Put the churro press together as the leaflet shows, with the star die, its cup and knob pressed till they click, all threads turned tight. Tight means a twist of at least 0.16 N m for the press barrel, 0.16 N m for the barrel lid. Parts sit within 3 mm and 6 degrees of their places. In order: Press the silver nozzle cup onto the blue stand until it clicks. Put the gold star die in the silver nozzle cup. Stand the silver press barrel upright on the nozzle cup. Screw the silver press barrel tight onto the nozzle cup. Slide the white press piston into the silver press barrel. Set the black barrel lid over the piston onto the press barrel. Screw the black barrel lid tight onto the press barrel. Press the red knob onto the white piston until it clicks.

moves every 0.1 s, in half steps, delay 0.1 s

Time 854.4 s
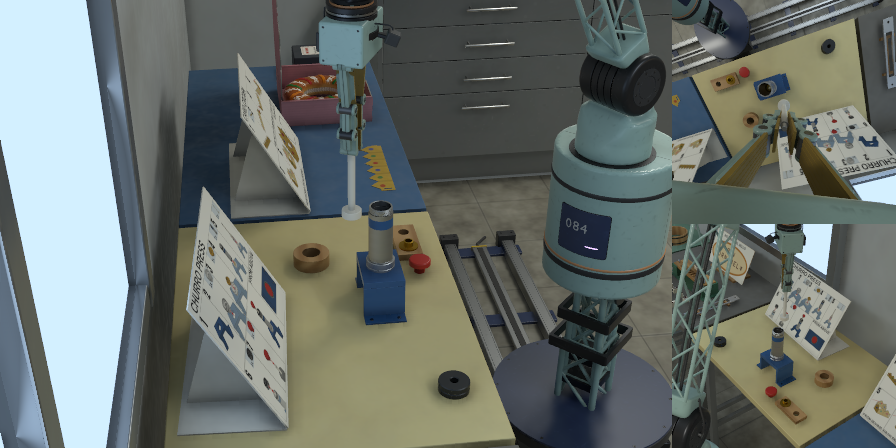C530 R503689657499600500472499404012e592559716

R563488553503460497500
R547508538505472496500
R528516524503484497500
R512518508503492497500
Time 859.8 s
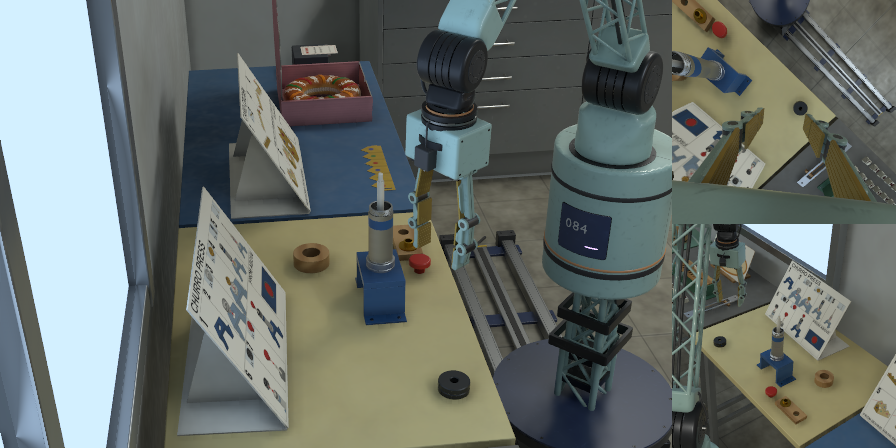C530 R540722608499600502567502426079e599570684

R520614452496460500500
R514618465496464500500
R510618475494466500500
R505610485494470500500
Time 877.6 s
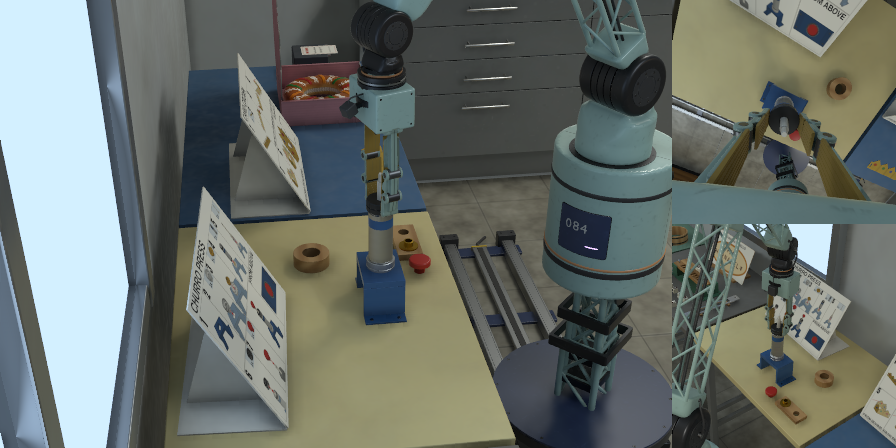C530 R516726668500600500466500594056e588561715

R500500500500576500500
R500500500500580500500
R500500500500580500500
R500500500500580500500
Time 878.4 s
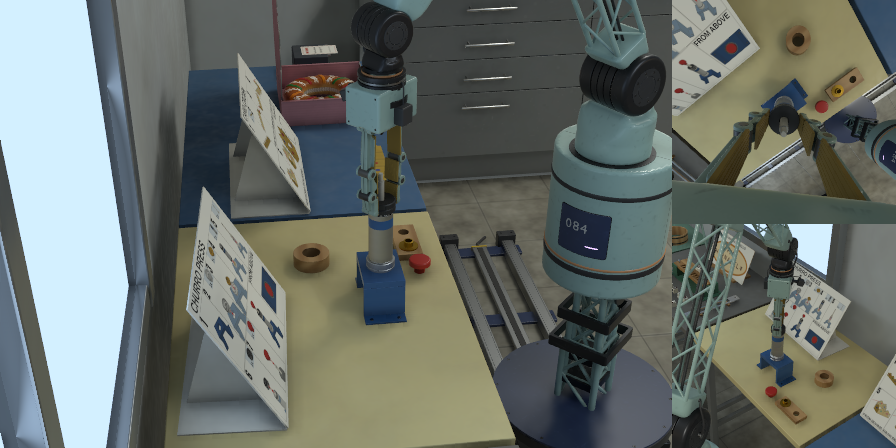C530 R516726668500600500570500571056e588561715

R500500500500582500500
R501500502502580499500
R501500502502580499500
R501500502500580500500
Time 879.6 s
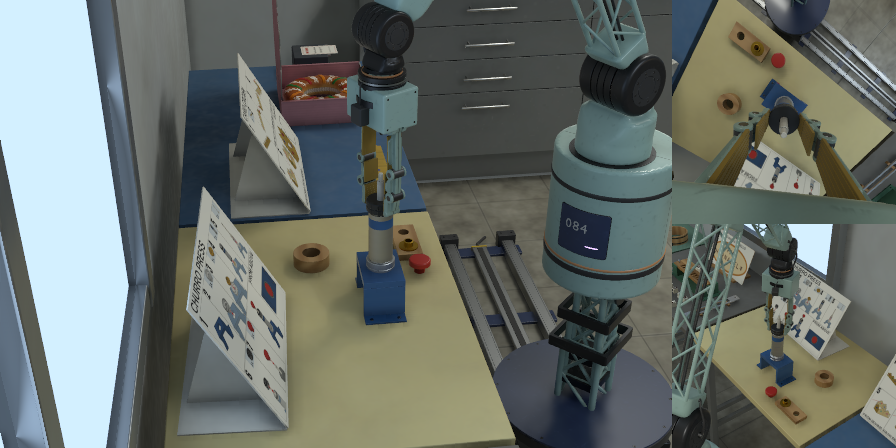C530 R516727668499600500550500413056e588561715

R501500502499582498500
R503500501499580498500
R502500499499580498500
R502500499499580498500
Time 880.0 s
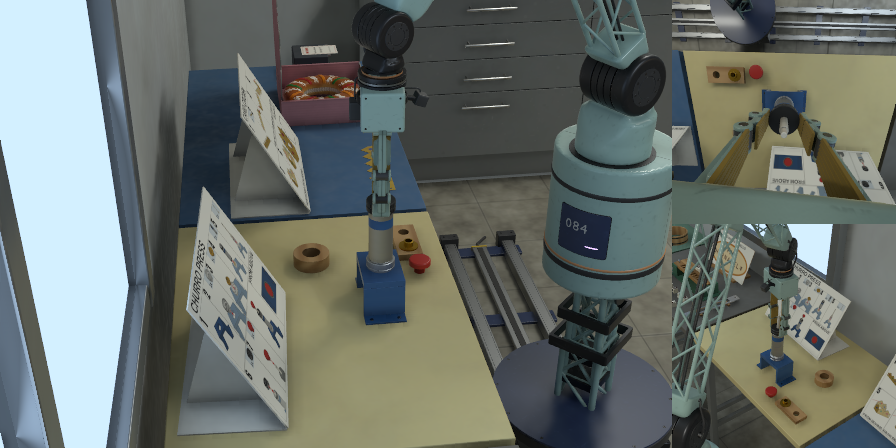C530 R516727668499600500491500400056e588561715

R502500499499580498500
R502500499499582498500
R502500499499582498500
R502500499499580498500
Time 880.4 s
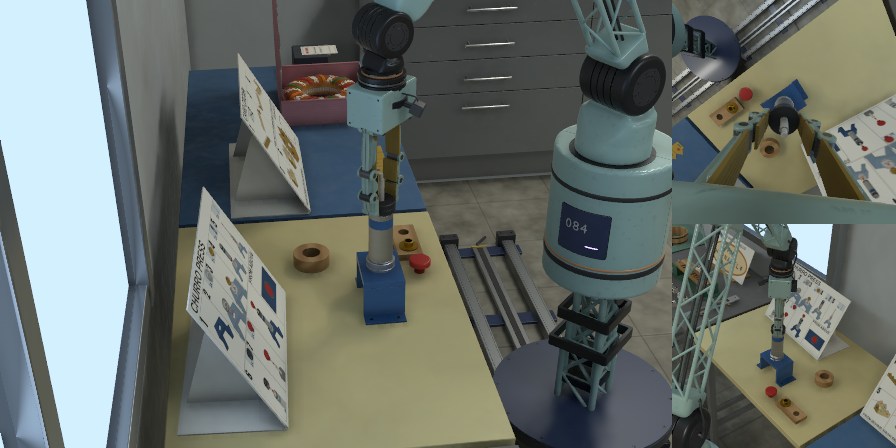C530 R516727668500600500435500424056e588561715

R502500499500580500500
R502500499500580500500
R500500500497580499500
R500500500497580499500
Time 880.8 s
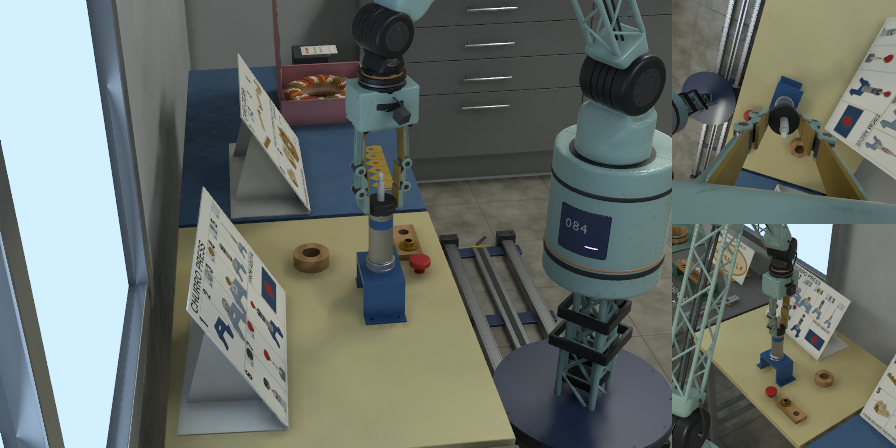C530 R516727668500600500403500475056e588561715

R501500497500580500500
R501500497500580500500
R500500500500580500500
R500500500500582500500
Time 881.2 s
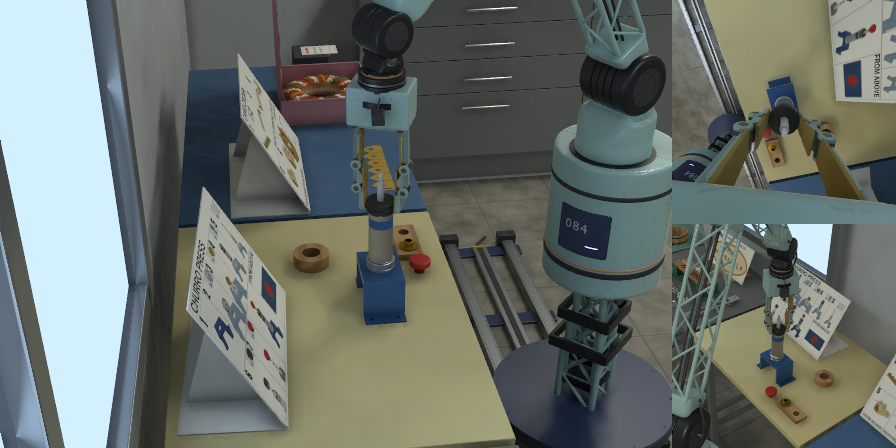C530 R516727668500600500406500535056e588561715

R499500498500580500510
R500500500500556500508
R500500500500524500500
hold
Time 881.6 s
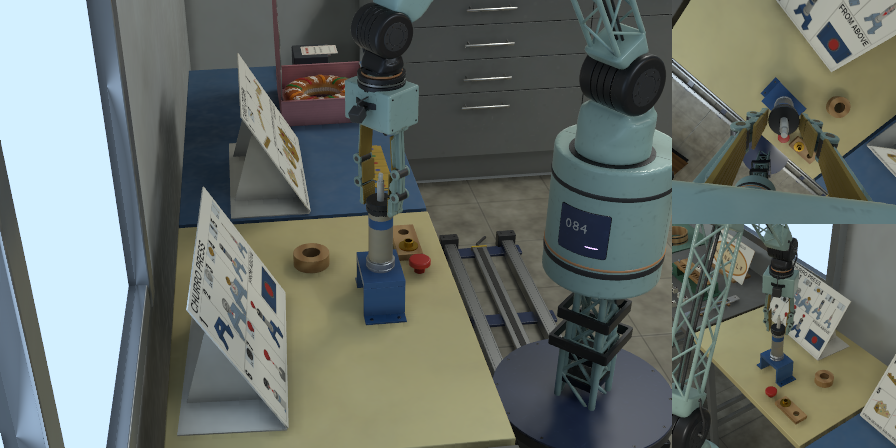C530 R516727668500600500434500575064e588561715

R500500500500498500500
R500500500500474500500
R500500500500442500500
R500500500500424500500
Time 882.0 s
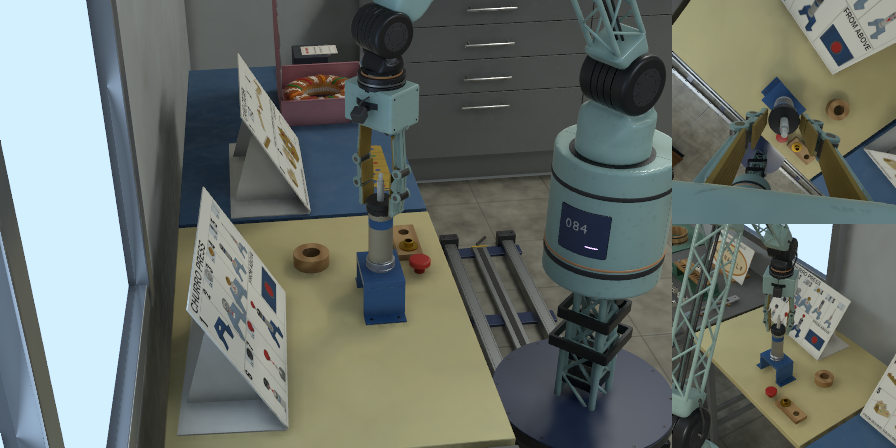C530 R516727668500600500425500566064e588561715

R500500500500418500500
R500500500500418500500
R500500500500420500500
R500500500500420500500
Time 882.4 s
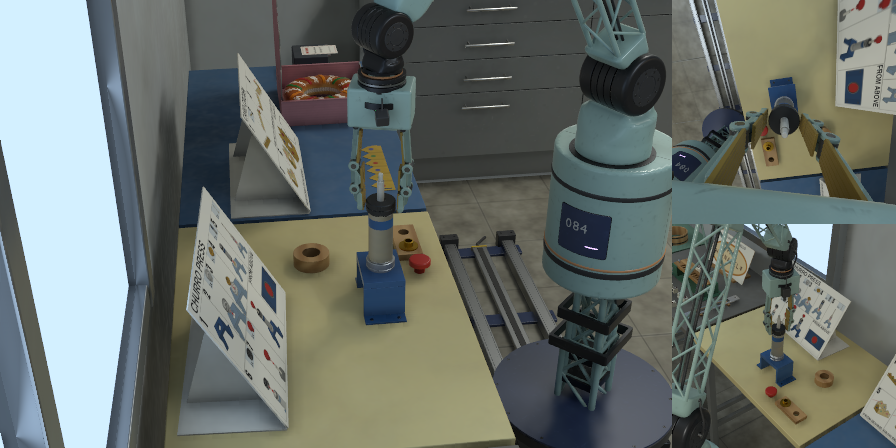C530 R516727668500600500401500510064e588561715

R500500500500420500500
R500500500500420500500
R500500500500420500500
R500500500500420500500
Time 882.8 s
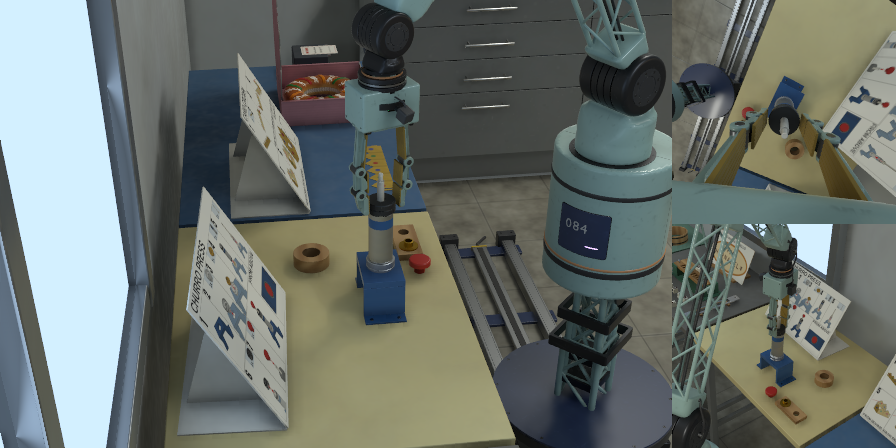C530 R516727668500600500412500452064e588561715

R500500500500420500500
R500500500500420500500
R500500500500420500500
R500500500500420500500
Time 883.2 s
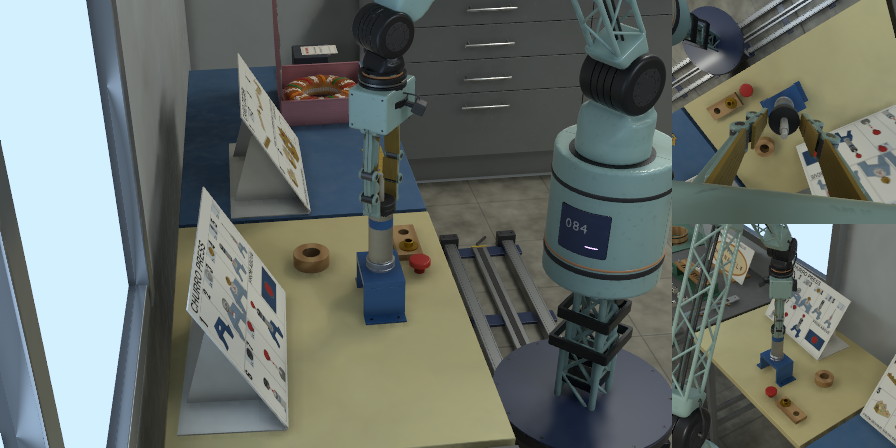C530 R516727668500600500456500410064e588561715

R500500500500420500500
R500500500500420500500
R500500500500420500500
R500500500500420500500
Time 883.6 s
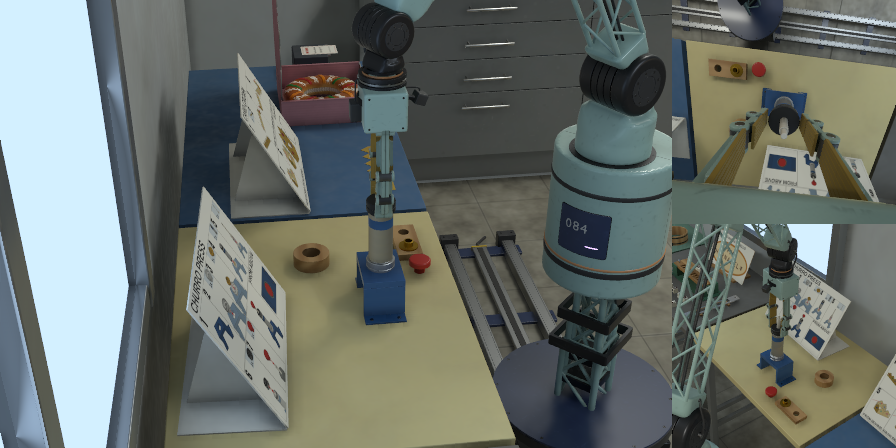C530 R516727668500600500523500403064e588561715

R500500500500420500500
R500500500500418500500
R500500500500420500500
R500500500500420500500
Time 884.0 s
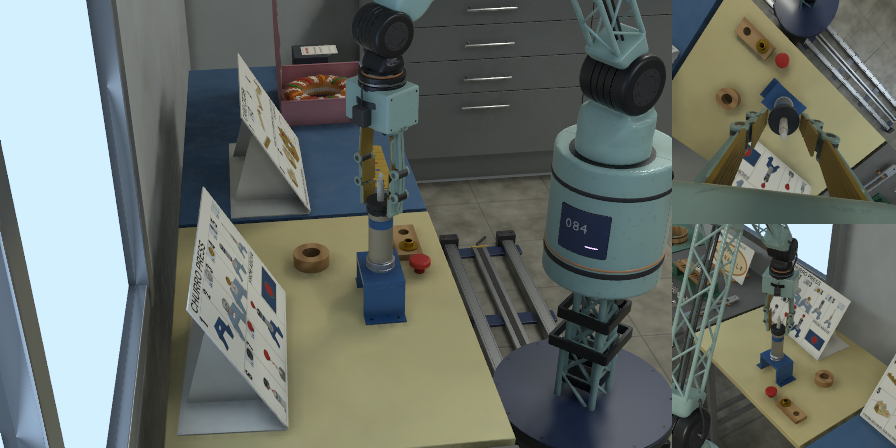C530 R516727668500600500570500429064e588561715

R500500500500420500500
R500500500500420500500
R500500500500420500500
R500500500500420500500
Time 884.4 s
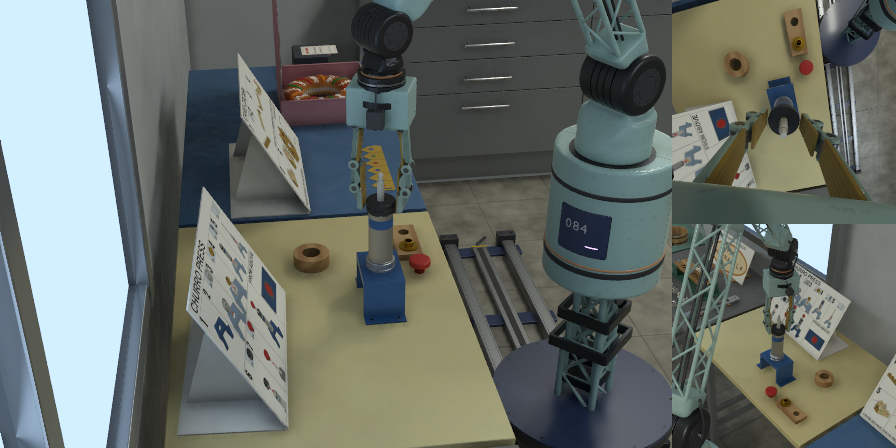C530 R516727668500600499598500482064e588561715

R500500500501420502500
R500500500501420502500
R500500500500420500500
R500500500500420500500
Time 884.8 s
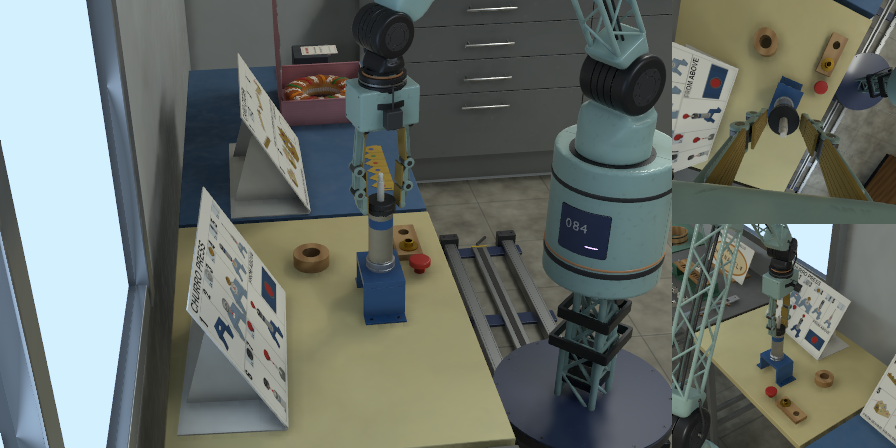C530 R516727668500600500591500541064e588561715

R500500500500420500500
R500500500500420500500
R500500500500420500500
R500500500500420500500
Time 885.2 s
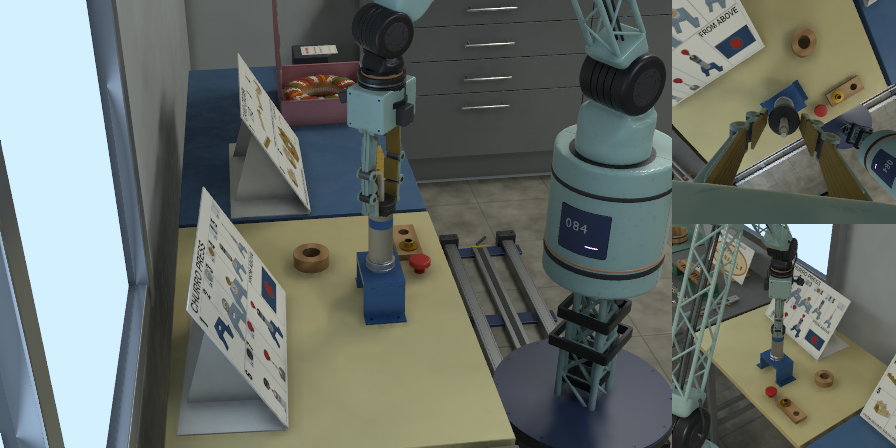C530 R516727668500600500544500590064e588561715

R500500500500420500500
R500500500500420500500
R500500500500420500500
R500500500500422500500
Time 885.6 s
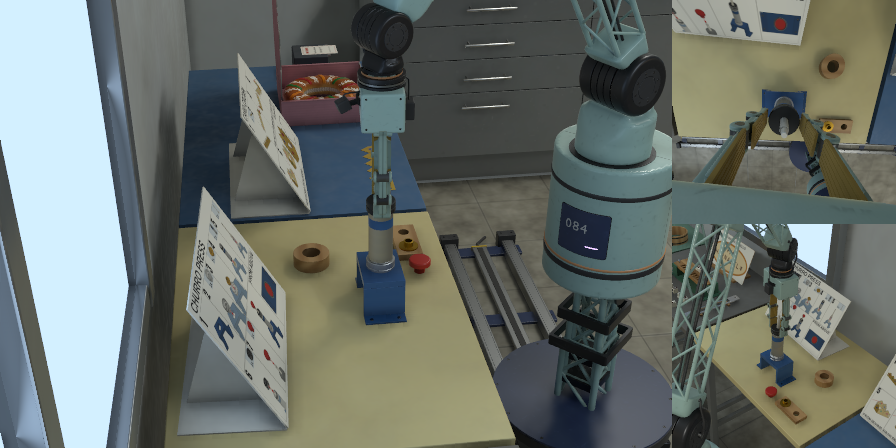C530 R516727668500600500492500600064e588561715

R500502500500444500500
R500500500500476500500
hold
hold
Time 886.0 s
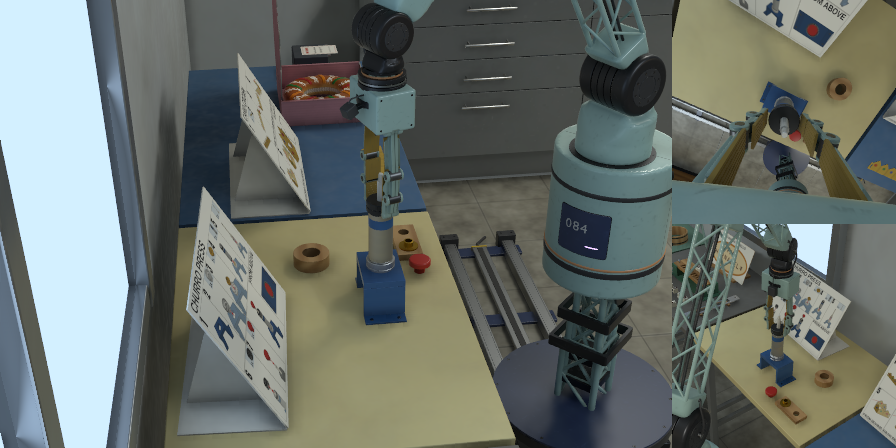C530 R516727668500600500460500592064e588561715

R500500500500502500482
hold
hold
hold
hold
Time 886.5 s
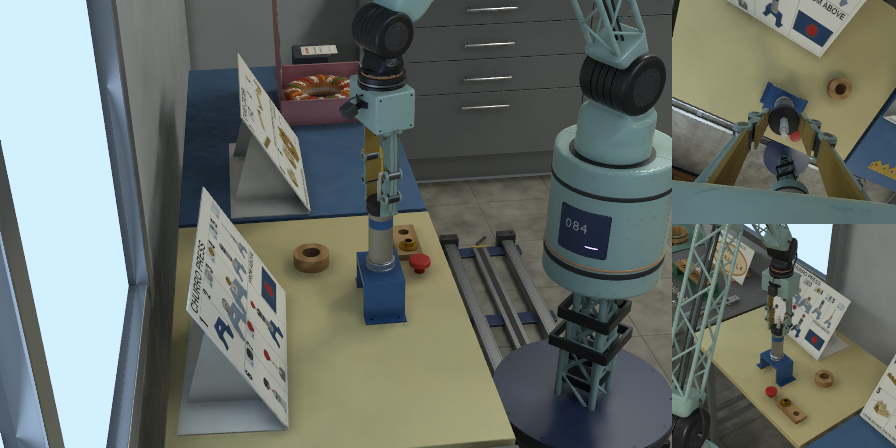C530 R516727668500600500460500592057e588561715

hold
hold
R500500500500524500500
R500500500500558500500
R500500500500576500500
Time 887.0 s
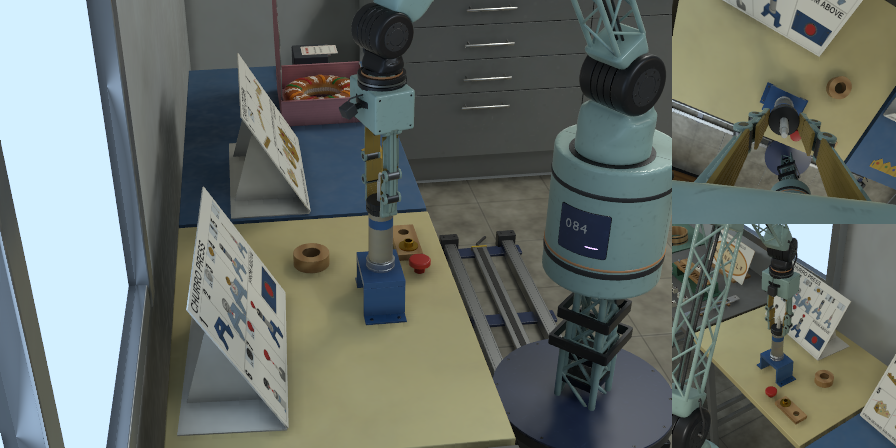C530 R516727668500600500473500596056e588561715

R500500500500580500500
R500500500500580500500
R500500500500580500500
R500500500500580500500
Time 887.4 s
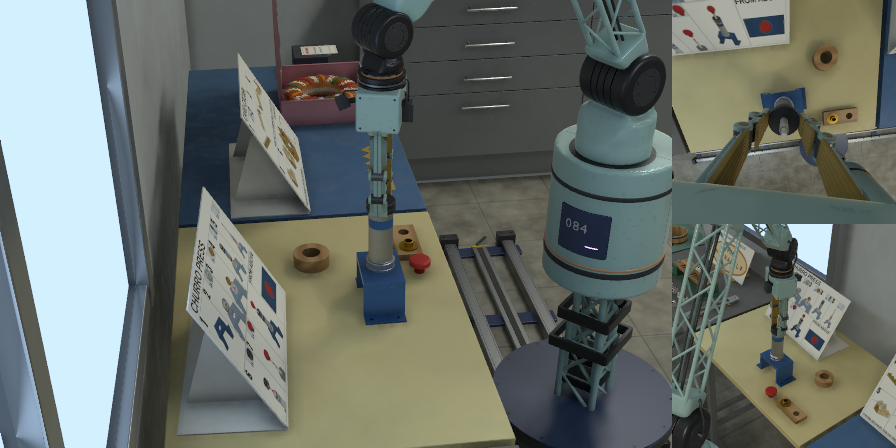C530 R516727668500600500525500597056e588561715

R500500500500580500500
R500500500500580500500
R500500500500580500500
R500500500500580500500
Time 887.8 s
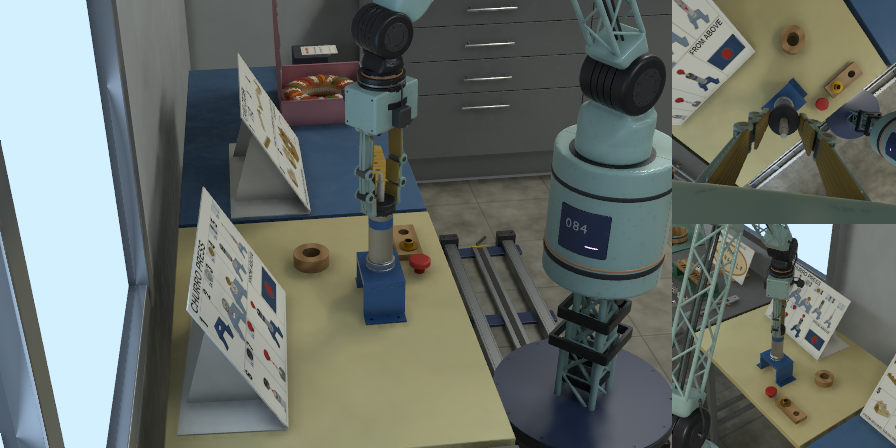C530 R516727668500600500576500565056e588561715

R500500500500580500500
R500500500500580500500
R500500500500580500500
R500500500500580500500
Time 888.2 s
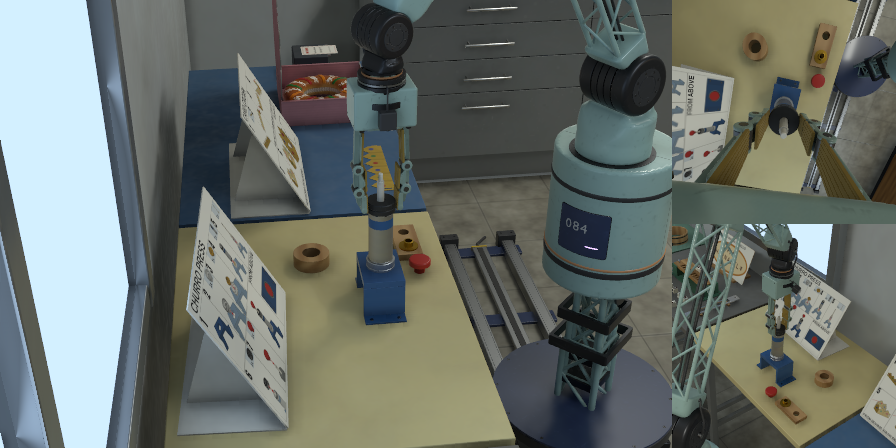C530 R516727668500600500600500509056e588561715

R500500500500580500500
R500500500500580500500
R500500500500580500500
R500500500500582500500
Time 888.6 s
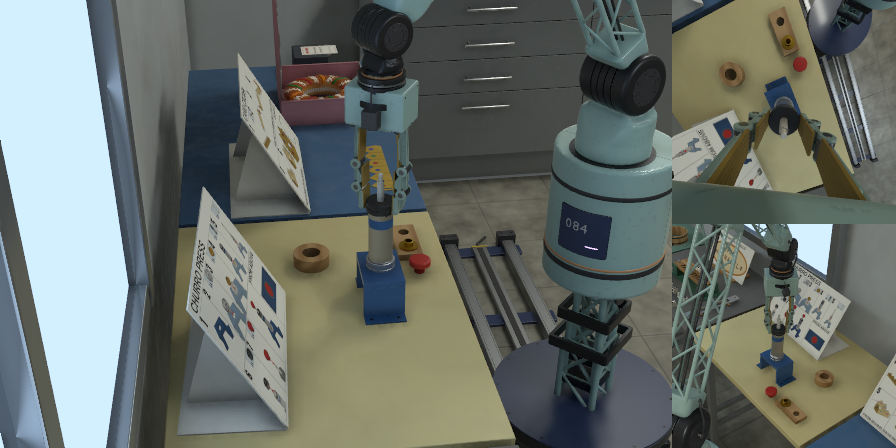C530 R516727668500600500583500444056e588561715

R500500500500582500500
R500500500500580500500
R500500500500578500500
R500500500500580500500
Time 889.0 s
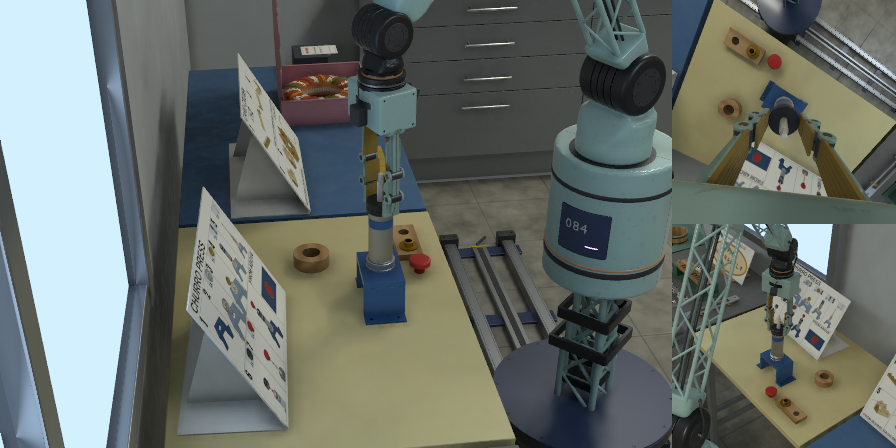C530 R516727668500600500542500409056e588561715

R500500500500580500500
R500500500500580500500
R500500500500580500500
R500500500500580500500
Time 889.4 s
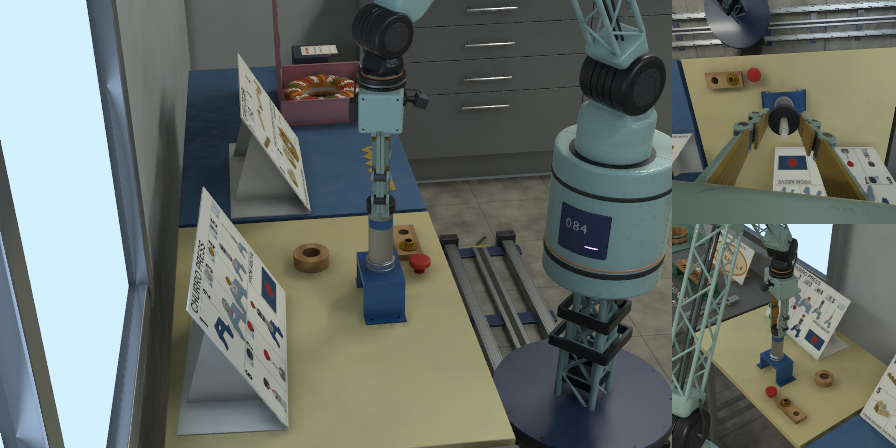C530 R516727668500600500483500401056e588561715

R500500500500580500500
R500500500500582500500
R500500500500580500500
R500500500500580500500
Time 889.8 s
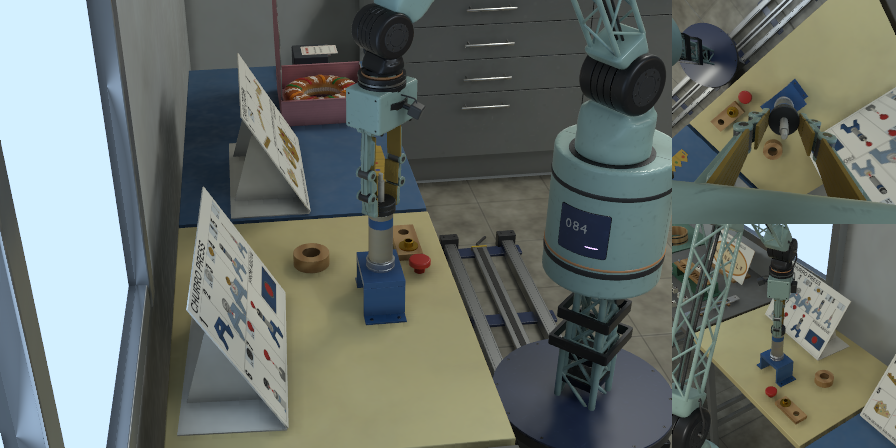C530 R516727668500600500429500429056e588561715

R500500500500580500500
R500500500500580500500
R500500500500580500500
R500500500500580500500
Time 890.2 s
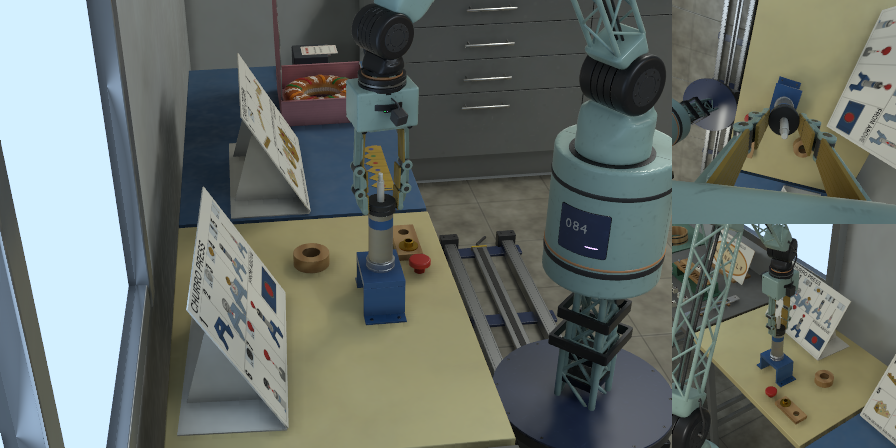C530 R516727668500600500402500482056e588561715

R500500500500582500500
R500500500500580500500
R500500500500580500500
R500500500500578500510
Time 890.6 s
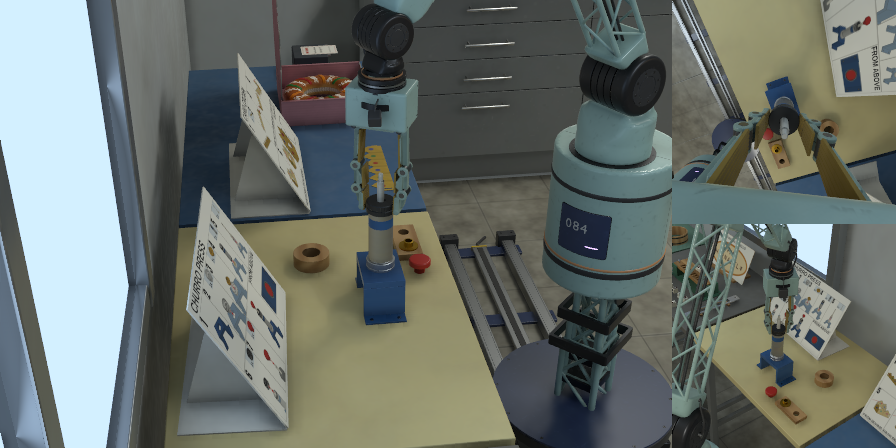C530 R516727668500600500409500542056e588561715

R500500500500556500508
R500500500500524500500
hold
hold
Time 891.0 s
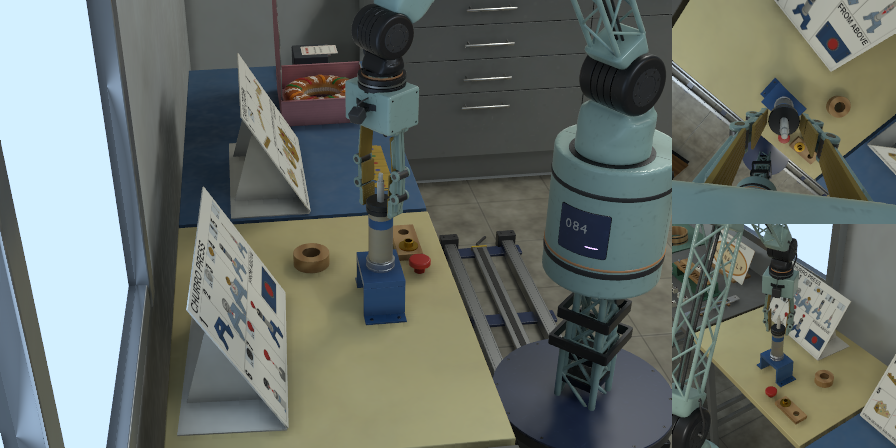C530 R516727668500600500434500575065e588561714

R501500502500474500500
R501500502500440500500
R500500500500422500500
R499500498500418500500
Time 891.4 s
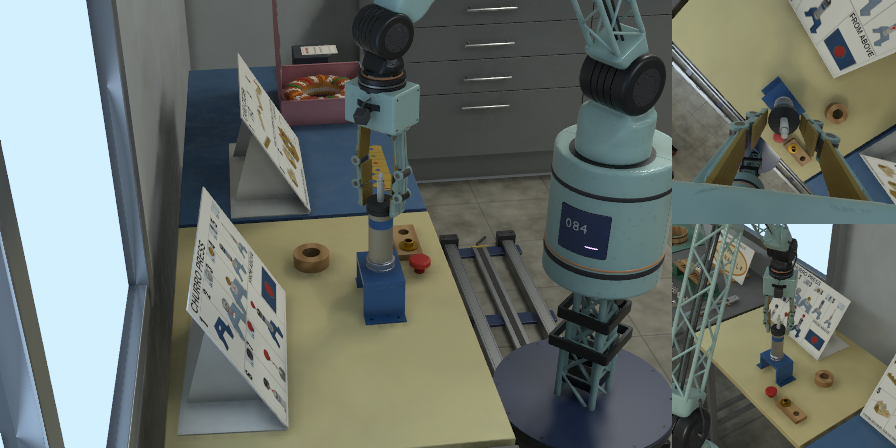C530 R516727668500600500419500559065e588561715

R500500500500418500500
R500500500500418500500
R500500500500418500500
R500500500500418500500
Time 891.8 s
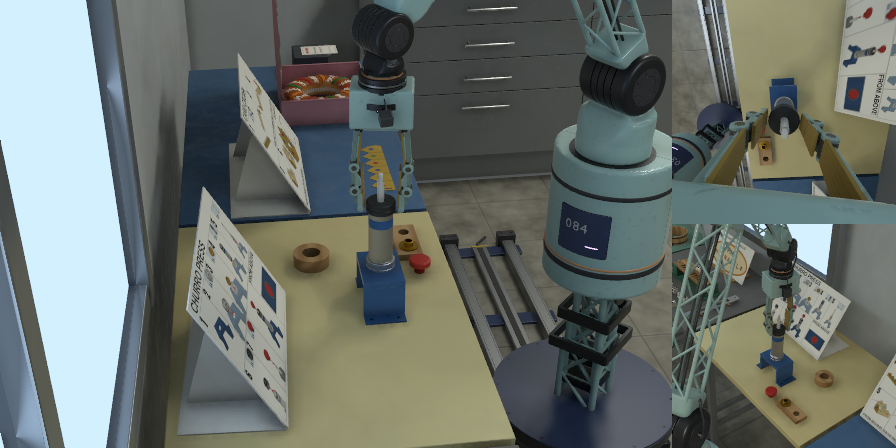C530 R516727668500600500400500493065e588561715

R500500500500418500500
R500500500500418500500
R500500500500418500500
R500500500500418500500
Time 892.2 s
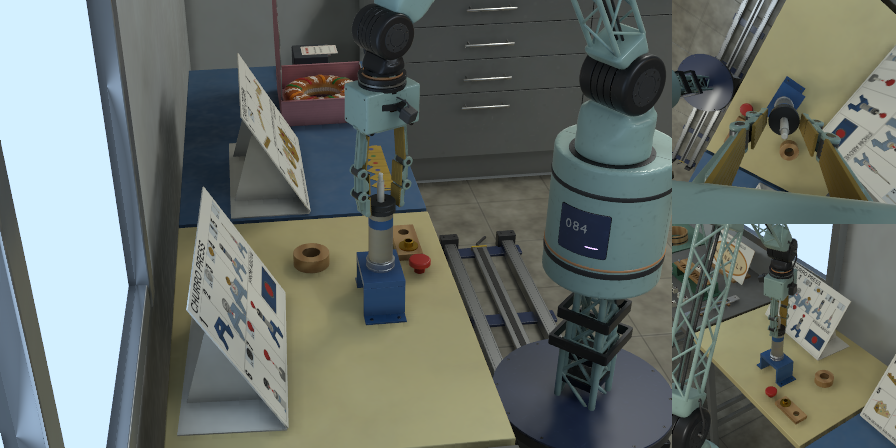C530 R516727668500600500418500442065e588561715

R500500500500418500500
R500500500500418500500
R500500500500418500500
R500500500500420500500
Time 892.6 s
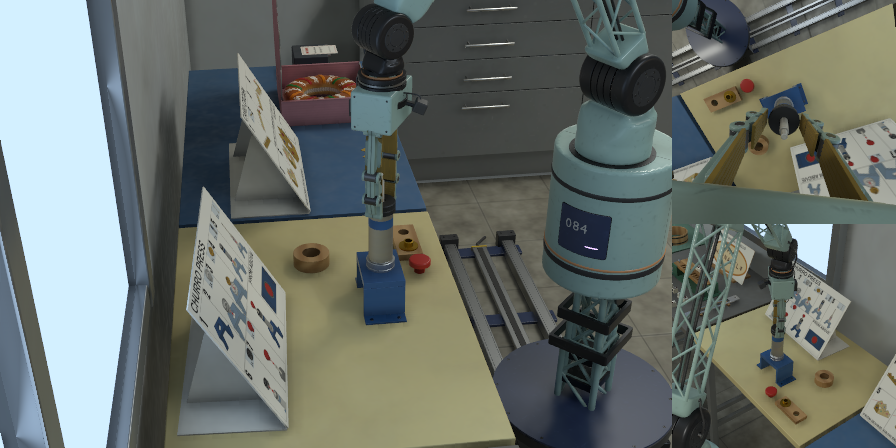C530 R516727668500600500468500405065e588561715

R500500500500442500500
R500500500500472500500
hold
hold
